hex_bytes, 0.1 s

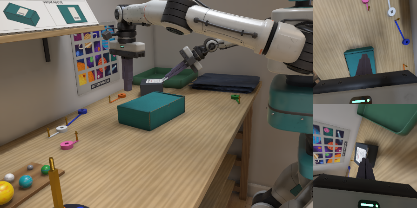R 46 320 1440, -81 58 3, 58 81 -2, 1. L -115 267 1043, -5 100 3, -80 -6 60, 0. Base. Camera 1216, -1 31 95, 100 4 0

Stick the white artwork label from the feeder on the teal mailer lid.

800800800800800800FF9800800800800800800FFF800800800
